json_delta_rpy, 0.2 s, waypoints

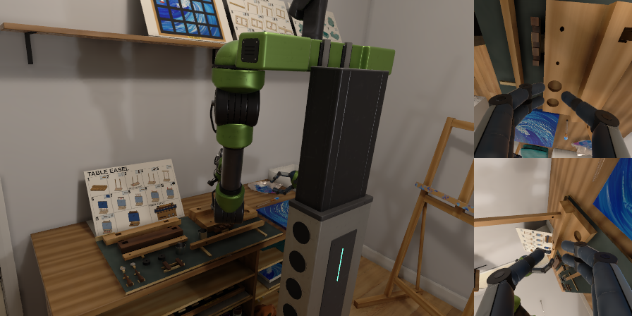R 419 -307 192, 70 60 -39, -35 -20 -92, 26, tips 0 -22 145, 12 21 146, -12 21 146. L 491 -72 145, -9 -22 -97, 100 0 -9, 25, tips 0 21 145, 12 -20 146, -12 -20 146. Base. Camera -619 762 773, 75 -59 -29, -61 -79 6

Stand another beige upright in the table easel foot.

{"right": {"position": {"x": 0.0, "y": -0.5, "z": -0.1}, "rotation": {"roll": -0.2, "pitch": -0.1, "yaw": 0.4}, "thumb": {"thumb_x": 0.0, "thumb_y": -0.1, "thumb_z": -0.4}, "index": {"index_x": 0.0, "index_y": 0.4, "index_z": 0.1}, "middle": {"middle_x": 0.0, "middle_y": 0.4, "middle_z": 0.1}}, "left": {"position": {"x": -98.7, "y": 60.5, "z": -51.3}, "rotation": {"roll": 32.2, "pitch": -3.8, "yaw": -2.2}, "grip": 0.21, "thumb": {"thumb_x": 0.0, "thumb_y": 1.1, "thumb_z": 0.1}, "index": {"index_x": 0.0, "index_y": 0.1, "index_z": -0.4}, "middle": {"middle_x": 0.0, "middle_y": -1.1, "middle_z": 0.1}}, "base": {"forward": 0.2, "left": 0.1, "turn_left": 0.0}}
